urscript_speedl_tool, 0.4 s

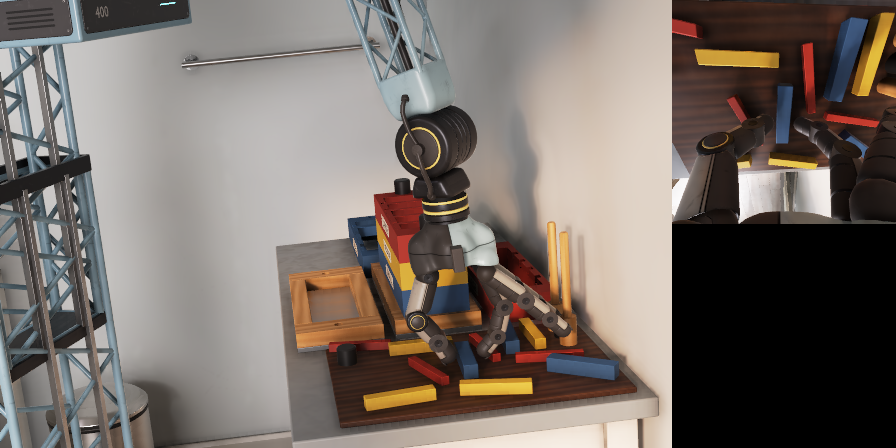R 126 495 1294, 7 100 0, 100 -7 3, 26, tips 0 -26 176, 30 125 157, 0 24 178, -30 125 157. Base. Camera 537, -2 24 97, 100 9 0

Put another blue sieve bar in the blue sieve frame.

speedl(in_tool([0.001, 0.000, 0.011, 0.00, 0.00, 0.00]), a=5)
rq_move(212)
set_thumb([0.000, 0.003, 0.000])
set_index([0.000, 0.000, 0.000])
set_middle([0.000, -0.003, 0.000])
set_ring([0.000, 0.000, 0.000])
set_base([0.000, 0.000, 0.000])
